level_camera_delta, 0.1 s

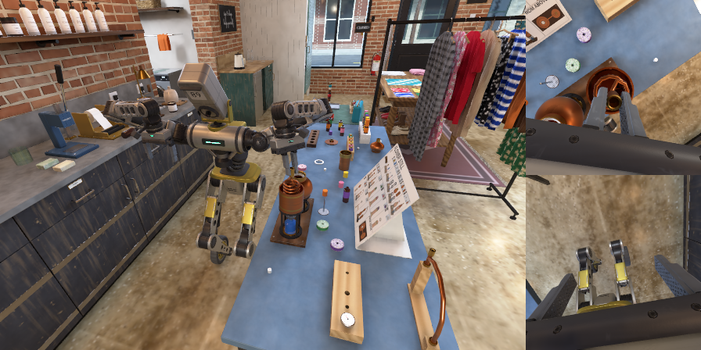R -442 470 956, 0 100 0, -96 0 29, 110. L 83 452 773, 14 95 -28, -89 0 -45, 18. Base. Camera 751, -2 51 86, 100 4 0

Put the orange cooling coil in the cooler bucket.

R500500500 L499521501500500500482 B500500500
